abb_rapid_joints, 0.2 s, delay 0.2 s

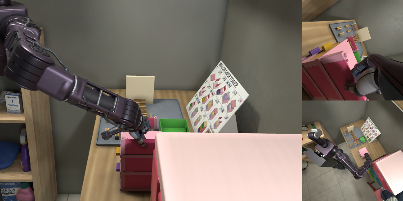R joints 73 106 -106 100 147 -35 -122, 329 -456 971, 41 -15 -90, 43 90 4, 1, tips 13 31 105, 20 45 106, 6 45 106, -8 35 48, -18 34 44. Torso joints 754. Base. Camera -156 -1198 1525, 51 75 -42, 84 -55 5
MoveAbsJ [72.6,106.0,-105.5,100.1,147.4,-34.5,-122.0], vmax, fine, tool0;
g_MoveTo 1.4;
Set_thumb [12.8,30.8,104.7];
Set_index [20.0,45.1,105.6];
Set_middle [6.0,44.6,105.7];
Set_ring [-8.0,35.2,48.4];
Set_little [-18.2,34.2,43.9];
Set_torso [754.1];
Set_base [0.0,0.0,0.0];

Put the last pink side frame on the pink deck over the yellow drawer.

MoveAbsJ [70.6,108.6,-98.6,102.4,143.2,-37.6,-115.6], vmax, fine, tool0;
g_MoveTo 18.6;
Set_thumb [12.6,24.2,104.5];
Set_index [20.0,55.2,105.4];
Set_middle [5.7,55.7,105.5];
Set_ring [-8.0,35.2,50.9];
Set_little [-18.2,33.2,46.9];
Set_base [-0.1,-0.1,0.0];
